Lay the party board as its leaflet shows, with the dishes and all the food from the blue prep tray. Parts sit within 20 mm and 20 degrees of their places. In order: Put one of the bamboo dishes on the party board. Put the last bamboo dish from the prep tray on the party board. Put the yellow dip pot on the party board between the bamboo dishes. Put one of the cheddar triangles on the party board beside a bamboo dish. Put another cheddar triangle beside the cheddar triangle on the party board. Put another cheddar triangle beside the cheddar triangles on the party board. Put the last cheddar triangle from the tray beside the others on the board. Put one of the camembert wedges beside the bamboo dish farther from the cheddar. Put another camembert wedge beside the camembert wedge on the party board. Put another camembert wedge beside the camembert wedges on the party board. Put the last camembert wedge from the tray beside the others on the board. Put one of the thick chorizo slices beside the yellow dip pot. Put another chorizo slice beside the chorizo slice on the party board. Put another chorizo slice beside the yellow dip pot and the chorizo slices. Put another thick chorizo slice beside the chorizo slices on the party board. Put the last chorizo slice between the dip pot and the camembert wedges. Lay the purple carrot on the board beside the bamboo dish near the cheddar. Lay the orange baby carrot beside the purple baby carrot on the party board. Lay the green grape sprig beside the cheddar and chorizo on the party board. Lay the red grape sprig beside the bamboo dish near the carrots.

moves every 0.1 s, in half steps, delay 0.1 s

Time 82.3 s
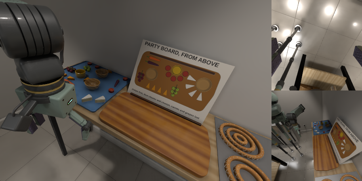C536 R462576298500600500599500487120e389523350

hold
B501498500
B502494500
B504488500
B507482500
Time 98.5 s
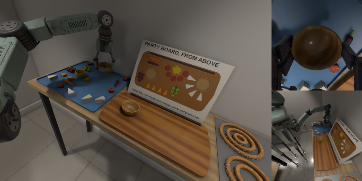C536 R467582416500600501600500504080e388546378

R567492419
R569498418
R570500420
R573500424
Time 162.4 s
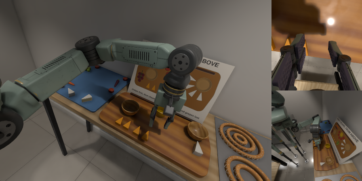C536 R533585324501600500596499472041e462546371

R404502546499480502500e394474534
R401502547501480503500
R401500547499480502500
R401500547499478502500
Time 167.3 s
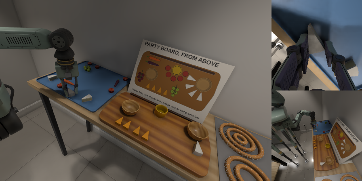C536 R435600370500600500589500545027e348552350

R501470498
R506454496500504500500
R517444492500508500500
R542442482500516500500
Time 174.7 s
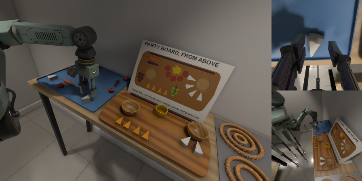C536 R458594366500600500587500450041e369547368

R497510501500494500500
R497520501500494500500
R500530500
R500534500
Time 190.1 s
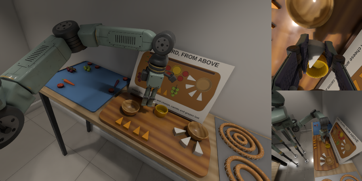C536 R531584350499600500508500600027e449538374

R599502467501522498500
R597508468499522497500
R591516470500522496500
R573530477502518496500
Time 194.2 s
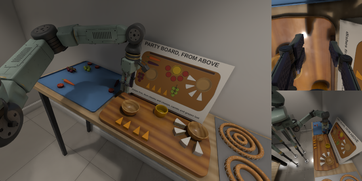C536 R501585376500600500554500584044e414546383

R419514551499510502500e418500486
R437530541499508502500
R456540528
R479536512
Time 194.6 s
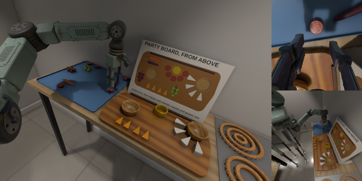C536 R484588387501600500560500580044e395547380

R494524504502502501500
hold
hold
R500500500
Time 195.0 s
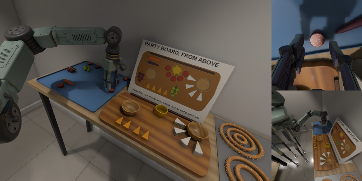C536 R481594389500600500561500579044e392550380

hold
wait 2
R500506500
R500518500
R500528500
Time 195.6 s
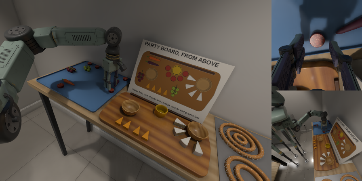C536 R481596389500600501561499579044e392551380

R500534500
R500532500
R500522500
R500510500
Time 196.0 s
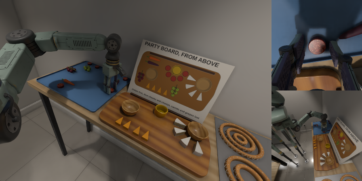C536 R481602389500600500561500579044e392553381

R500504500
hold
R500500500500500500480
hold
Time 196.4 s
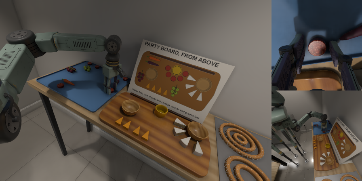C536 R481602389500600501561500579044e392554381

hold
hold
hold
hold
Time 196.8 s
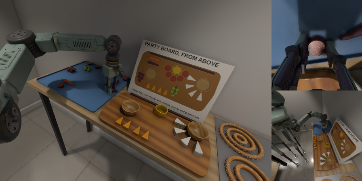C536 R481602389500600500561500579030e392554381

R500500500500500500494
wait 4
R500486500
R501472498
R506454496
R515442492
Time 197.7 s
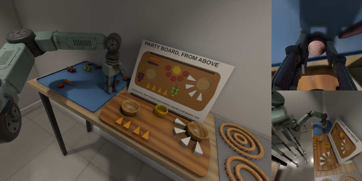C536 R481598389500600500561500579030e393551381

R538440476499504502500
R562444461500506500500
R578464450500506500500
R585480445500508500500
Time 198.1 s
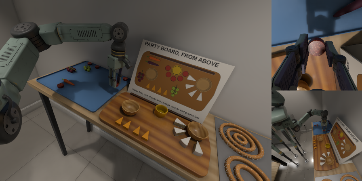C536 R489587384500600500563500578030e401545381

R587492446500508500500
R591500443498508499500
R588508444501508498500
R591516443501508498500
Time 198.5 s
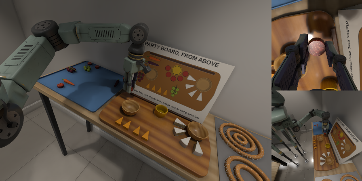C536 R511584370499600500568501573030e426541381

R587532446501508498500
R581546449499508497500
R559548463499506497500
R538546476501504498500
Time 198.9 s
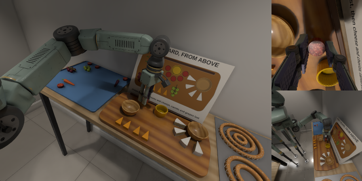C536 R528590360499600500572501569030e441543379

R518532489
R506518496
hold
hold
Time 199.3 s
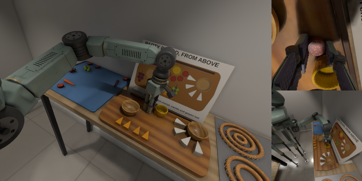C536 R533598356500600500573500568030e446546378

R500500500
hold
R500500500500500500515
R500500500500500500506
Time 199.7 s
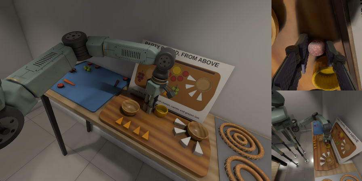C536 R533598356500600500573500568031e446546378

hold
hold
R500498500
R499492502
R496484503500502500500
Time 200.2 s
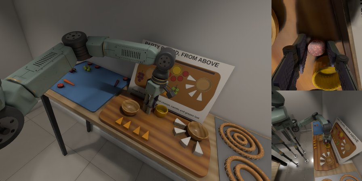C536 R533598356500600500573500568036e446546378

R483468512500508500500
R468452527500514500500
R446448545503524499500
R430458560503534499500
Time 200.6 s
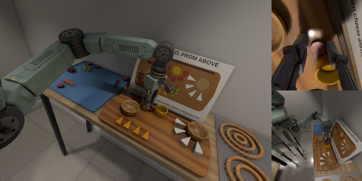C536 R529591359500600501577499564036e442543379

R421476569503538499500
R421492571504538500504
R422500572504538500500
R423500575504538502500
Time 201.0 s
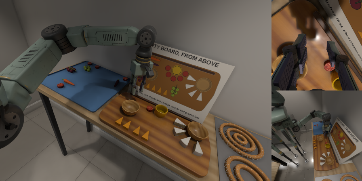C536 R513585373502600503591497541037e424544382

R422500576504538502500e422498497
R425500575504538502500e422494492
R425500575504538502500
R427500576506538501500
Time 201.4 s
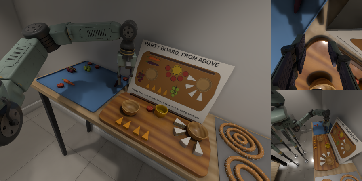C536 R496585390503600505599496513040e406545382

R428500579506538501500e438502486
R430500580505536503500e445488481
R432500581505532503500e454498485
R432500579504528500500
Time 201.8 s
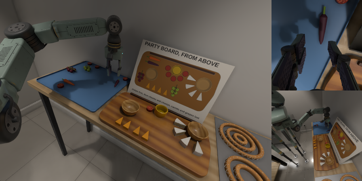C536 R480585407504600508599497484040e393547379

R432500581504518500500
R433500581504508500500
R435500582504504500500
R437502583504500500500
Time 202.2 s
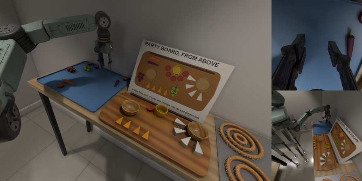C536 R464585425506599510595497470040e385549377

R439502584504498500500
R441506583505500498500
R449520571
R457534559504500500500
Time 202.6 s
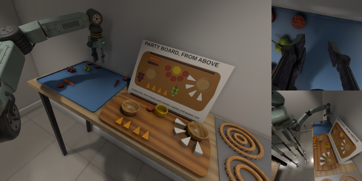C536 R449586445507599512595497469040e383552377

R477538536
R493530515
R501518503
hold
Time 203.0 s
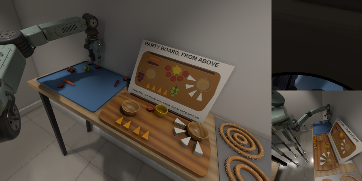C536 R444593452507599513595497469040e382555378

hold
hold
hold
R500502500
R500510500
